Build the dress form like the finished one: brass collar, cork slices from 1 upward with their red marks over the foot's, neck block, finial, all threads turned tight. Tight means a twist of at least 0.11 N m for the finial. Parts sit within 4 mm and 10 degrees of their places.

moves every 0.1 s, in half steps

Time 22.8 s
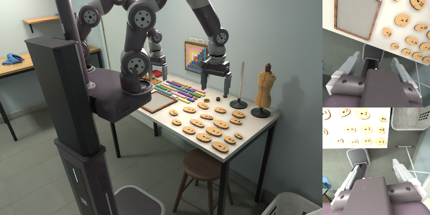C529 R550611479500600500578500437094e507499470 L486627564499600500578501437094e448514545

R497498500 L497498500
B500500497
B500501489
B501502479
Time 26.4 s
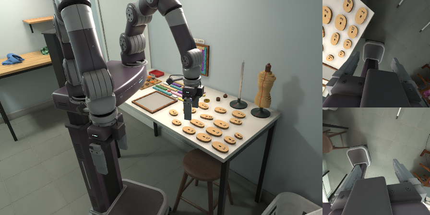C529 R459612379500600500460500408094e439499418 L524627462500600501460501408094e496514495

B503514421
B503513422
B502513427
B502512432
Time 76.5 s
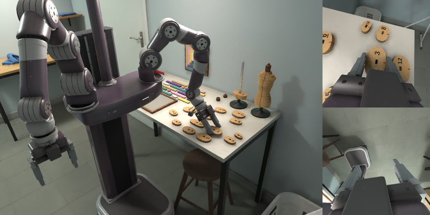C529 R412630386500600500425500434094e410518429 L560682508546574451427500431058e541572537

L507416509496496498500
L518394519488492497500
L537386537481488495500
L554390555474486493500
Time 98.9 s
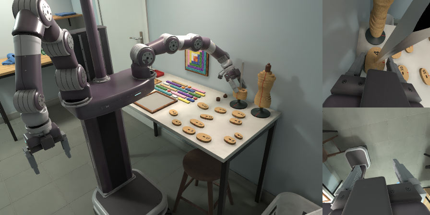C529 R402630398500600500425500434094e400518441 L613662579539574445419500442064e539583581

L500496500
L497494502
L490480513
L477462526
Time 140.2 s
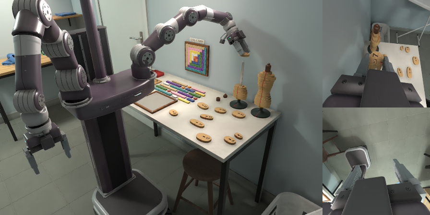C529 R402630398500600500425500434094e400518441 L613605579539574446419500441040e531548576

L497512500500502500500
L498512501
L498512501
L497514500
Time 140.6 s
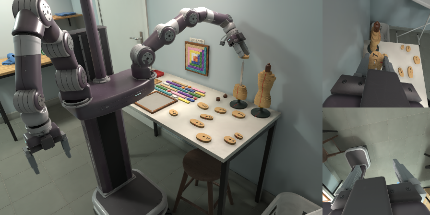C529 R402630398500600500425500434094e400518441 L613608579539574445418500442040e532549577

L497514500
L497512500
L497510500
L497512500
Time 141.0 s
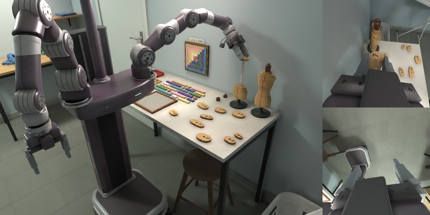C529 R402630398500600500425500434094e400518441 L613611579539574445418500442040e532550577

L497512500
L497512500
L497510500
L497510500
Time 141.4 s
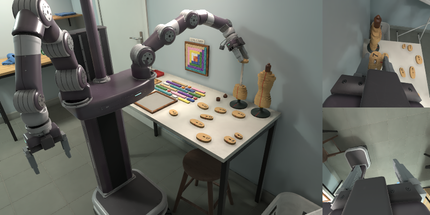C529 R402630398500600500425500434094e400518441 L613614579539574445418500442040e533551577

L497508500
hold
hold
hold
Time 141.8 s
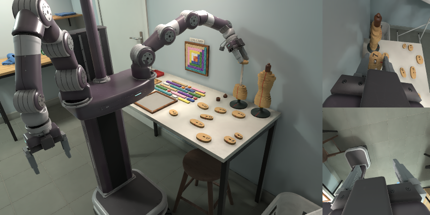C529 R402630398500600500425500434094e400518441 L613616579539574445418500442040e533552577

L497518500
L497542500
L498570501
L498586501
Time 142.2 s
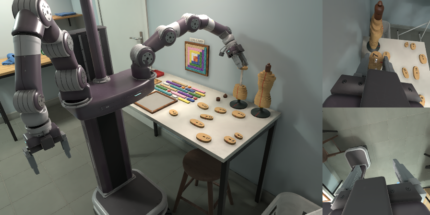C529 R402630398500600500425500434094e400518441 L613627579539574445418500442040e534556578

L498596501
L497596500
L497582500
L497564500
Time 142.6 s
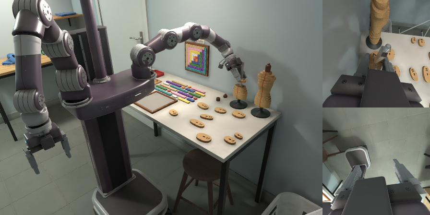C529 R402630398500600500425500434094e400518441 L613646578539574445418500442040e537568580

L497542500
L497528500
L499514498
L499506498
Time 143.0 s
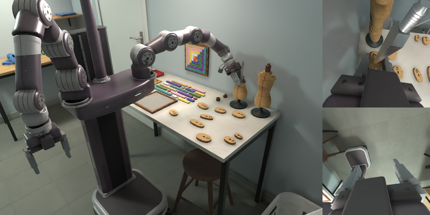C529 R402630398500600500425500434094e400518441 L613652578539574445418500442040e538573580

L497502500
hold
hold
L497500500501500502510
L497500500501500502509
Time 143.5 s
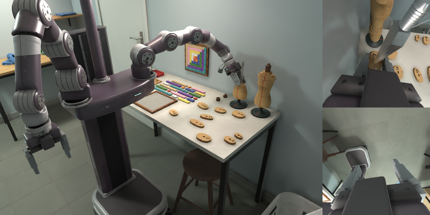C529 R402630398500600500425500434094e400518441 L612652578539574445418500442041e538573580

L500498500
hold
L492488506
L484470518
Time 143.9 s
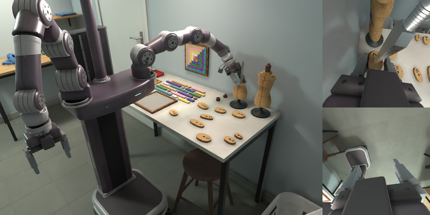C529 R402630398500600500425500434094e400518441 L612652579538575446418500442049e538573580

L468452530497496500500
L450440540496490501500
L435448518491482502503
L429478472486476501500
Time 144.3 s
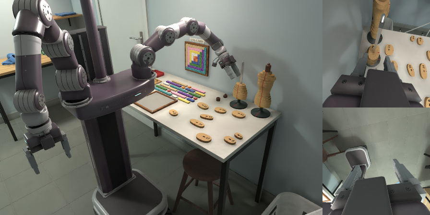C529 R402630398500600500425500434094e400518441 L603641585543573446423498436052e532559583

L433506428482476504500
L445520398484480505500
L456526384487488506500
L461532377489494506500
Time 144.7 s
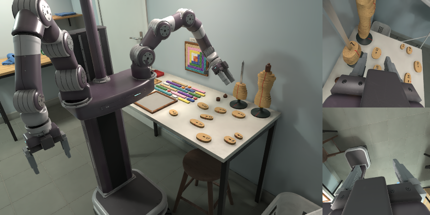C529 R402630398500600500425500434094e400518441 L593644568549568446433490426052e528549576

L467538378492500506500
L468542380497502505500
L470546378499504506500
L470546378502508503500
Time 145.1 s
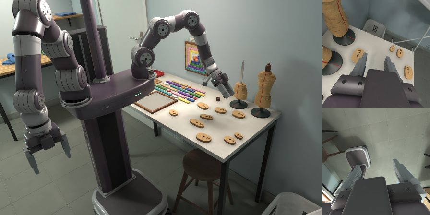C529 R402630398500600500425500434094e400518441 L586653539546568443434484427052e532551563

L470544381504510502500
L470544381507512499500
L471546380510514497500
L471546380512518496500
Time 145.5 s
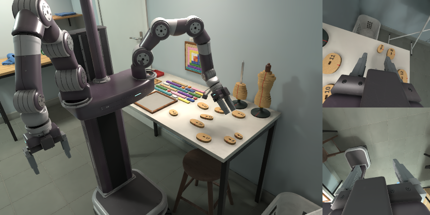C529 R402630398500600500425500434094e400518441 L581664514542571444428488431052e535556545

L473542389511518494500
L479536402511516491500
L483528424509512493500
L487518449505510493500
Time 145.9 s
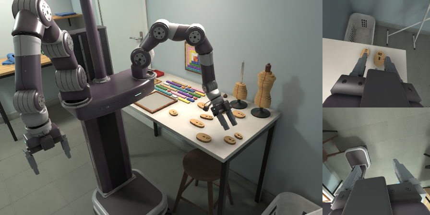C529 R402630398500600500425500434094e400518441 L576672493539574445421497439052e535562529

L491512466503506495500
L497506480502504496500
L497504487
L498502494500502500500
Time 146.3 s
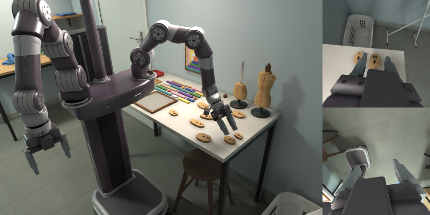C529 R402630398500600500425500434094e400518441 L575674488539574445419500442052e534564524

L498498497
hold
L500498500
hold
hold
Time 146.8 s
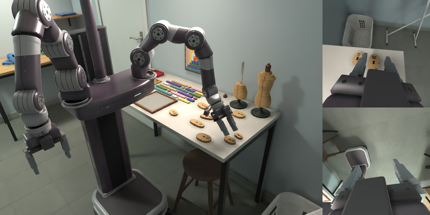C529 R402630398500600500425500434094e400518441 L575674487538575445418500442052e534564524

hold
hold
hold
L500498503
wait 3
L500516500500502500500
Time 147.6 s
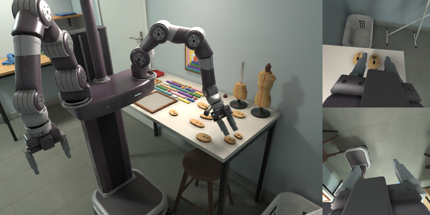C529 R402630398500600500425500434094e400518441 L576675487538574445418500443052e534564524

L501532502
L500540503500502500500
L500538503
L500530503
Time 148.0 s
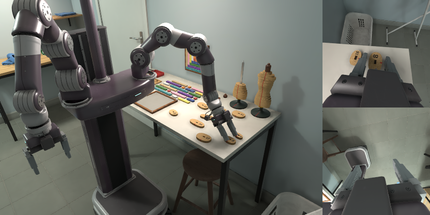C529 R402630398500600500425500434094e400518441 L576683487537575445417499444052e537572524

L498520501
L498512501
L498506501
hold
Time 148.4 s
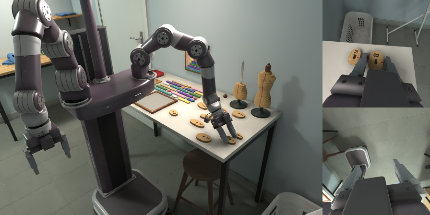C529 R402630398500600500425500434094e400518441 L576686487537575445417500444052e537575524

L498500501
L498500501500500500480
hold
hold
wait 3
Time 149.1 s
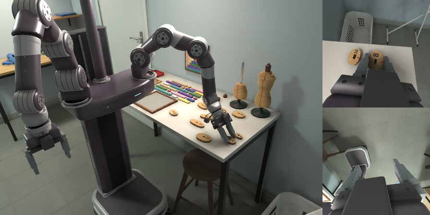C529 R402630398500600500425500434094e400518441 L576686487537575445417500444042e537575524

L498472501
L500444503499500498500
L506414513494498499500
L512394531491494502500
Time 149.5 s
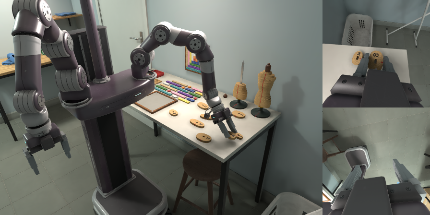C529 R402630398500600500425500434094e400518441 L576676489538574444418499443042e535566526

L524388555486492501500
L533394574480490501500
L542400585479490499500
L544406588480492498500
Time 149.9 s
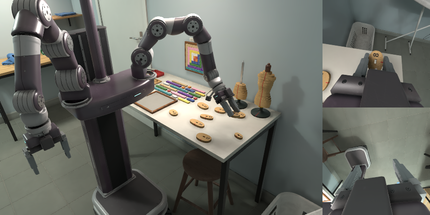C529 R402630398500600500425500434094e400518441 L583653503542566438422492438042e533550539

L544408590485496497500
L545408595488498494500
L541412597489500493500
L541416597492502493500
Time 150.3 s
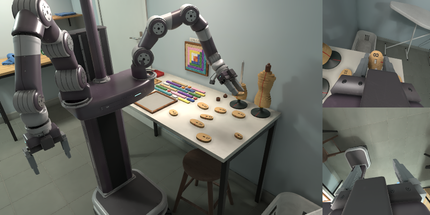C529 R402630398500600500425500434094e400518441 L592634522546559433423489437042e529541554

L541416600498504494500
L542420602502504493500
L541424603506506495500
L540428606510508497500
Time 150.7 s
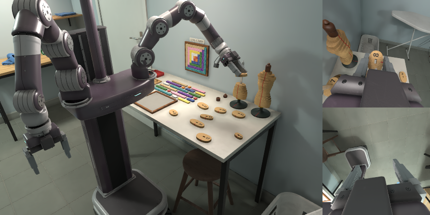C529 R402630398500600500425500434094e400518441 L599620541546557432421492439042e526538564

L543432609517506499500
L543442609520504502500
L540456606521502504500
L535470595521500507500
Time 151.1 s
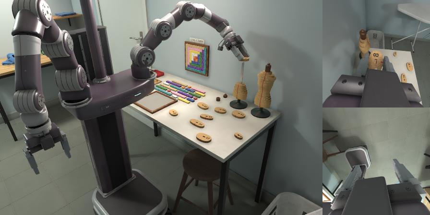C529 R402630398500600500425500434094e400518441 L609606567541567438418498443042e528541573

L525482567515498506500
L515490539511498504500
L509494518
L502496509503498500500
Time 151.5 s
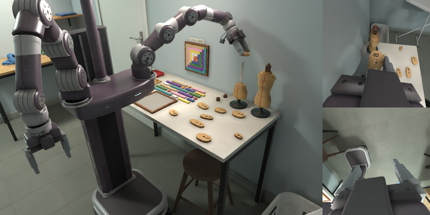C529 R402630398500600500425500434094e400518441 L613604578539574445418500442042e531548576

L499498506
L500498503501500502500
hold
hold
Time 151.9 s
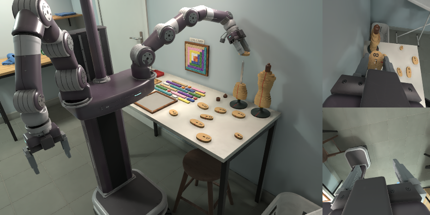C529 R402630398500600500425500434094e400518441 L613604579539575446419500442042e532549577

L497498500
hold
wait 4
L496496498
hold
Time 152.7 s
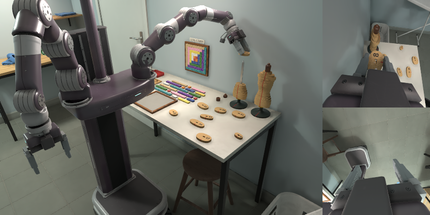C529 R402630398500600500425500434094e400518441 L613604579539574446419500442042e532548577

hold
hold
L497504500
L498512501
L498514501
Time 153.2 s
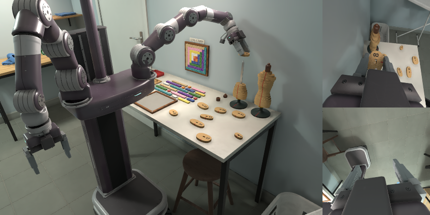C529 R402630398500600500425500434094e400518441 L613605579539574446419500442042e532549577

L498512501
L497512500
L497512500
L497512500
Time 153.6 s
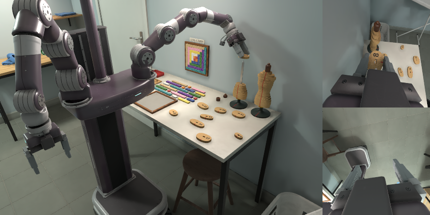C529 R402630398500600500425500434094e400518441 L613608579539574446419500442042e532550577

L497514500
L497514500
L497512500
L497512500
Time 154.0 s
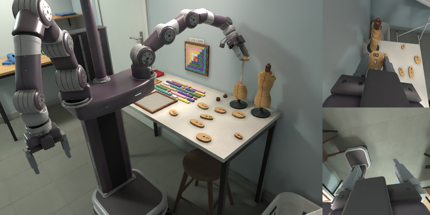C529 R402630398500600500425500434094e400518441 L613611579539574446419500442042e532551577

L499512498
L499512498
L497512500
L497510500
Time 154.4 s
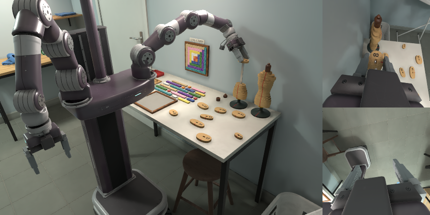C529 R402630398500600500425500434094e400518441 L613614579539574445419500442042e533552577

L497506500
L497502500
hold
hold
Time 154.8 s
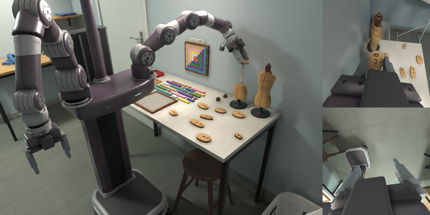C529 R402630398500600500425500434094e400518441 L613616579539574446419500442042e533553577

hold
L497522500
L497550500
L497582500
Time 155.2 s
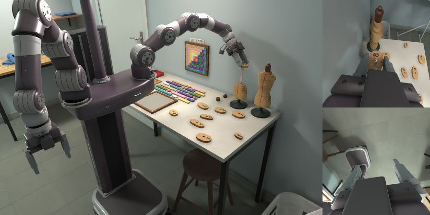C529 R402630398500600500425500434094e400518441 L613621579539574445419500442042e534555578

L497602500
L499604498
L497592500
L497566500
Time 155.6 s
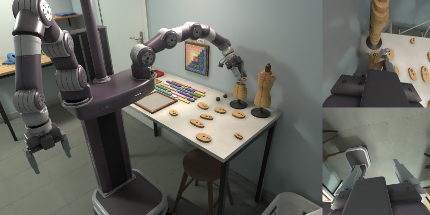C529 R402630398500600500425500434094e400518441 L613642579538574445418499442042e537567580

L497542500
L497522500
L497510500
L497504500
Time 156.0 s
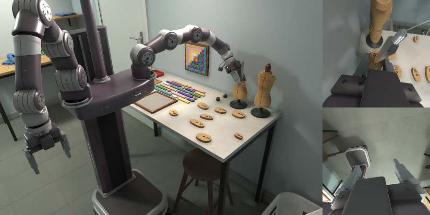C529 R402630398500600500425500434094e400518441 L613649579539574445419500442042e538571580

hold
hold
L499500498500500500510
L499500498500500500509
hold
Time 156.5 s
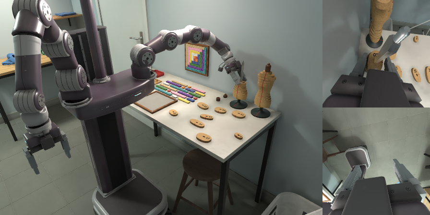C529 R402630398500600500425500434094e400518441 L613649578539574445419499442051e538572580

hold
L491486507
L483470521
L462454533502502499500
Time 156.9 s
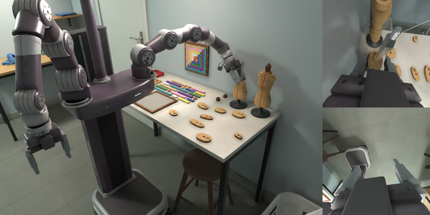C529 R402630398500600500425500434094e400518441 L611647580539574445419499442051e537570581

L434446542502504499500
L405464535499506498503
L382498512499510498500
L372526489500512500500
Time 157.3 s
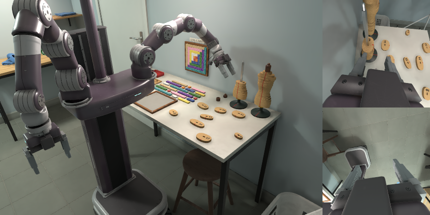C529 R402630398500600500425500434094e400518441 L597640587538574444417501444054e528556585

L370538478501512502500
L374542473501510502500
L374546470500510500500
L374550467501510502500
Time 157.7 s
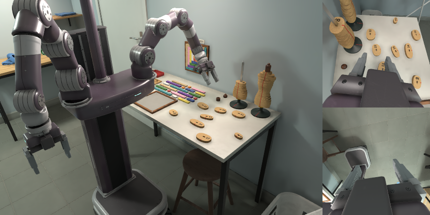C529 R402630398500600500425500434094e400518441 L567649581535574442413502451054e518549587

L374550467501510502500
L374550467501508502500
L376552466500506503500
L375552464501506504500
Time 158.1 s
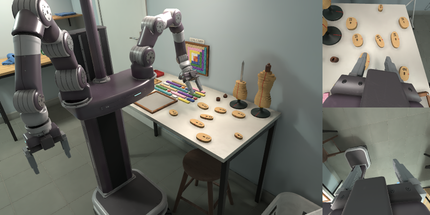C529 R402630398500600500425500434094e400518441 L544658574532574441411503455054e510551592

L376552466
L384548467500504503500
L395544468
L419534475501500504500
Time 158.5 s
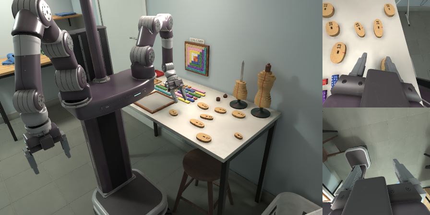C529 R402630398500600500425500434094e400518441 L517670566530574439410502457054e499558599

Re500498500 L442524482e463522509
L463516489
L478510492
L486506496
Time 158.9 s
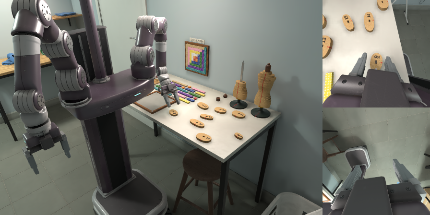C529 R402630398500600500425500434094e400518441 L509673563530574440410501456054e492561600

L492504499
L496502498
L499500498
hold
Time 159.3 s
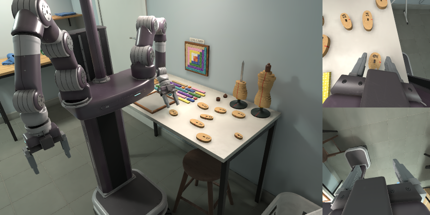C529 R402630398500600500425500434094e400518441 L507674563529574440410501457054e492562601

hold
hold
hold
L503500500
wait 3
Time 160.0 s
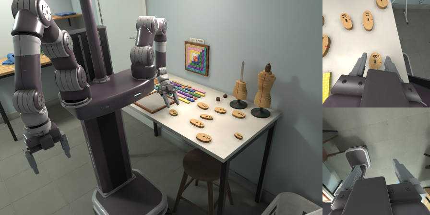C529 R402630398500600500425500434094e400518441 L508674563529574440410500457054e492562601

L499516496
L502532493
L502538493
L500536497
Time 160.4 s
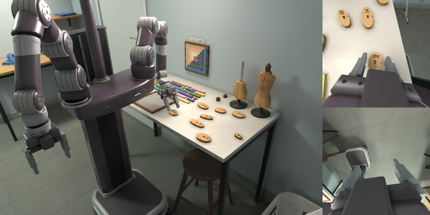C529 R402630398500600500425500434094e400518441 L508680562529574440410500457054e493568602

L500528500
L500520500500500500500
L500512500
L500506500
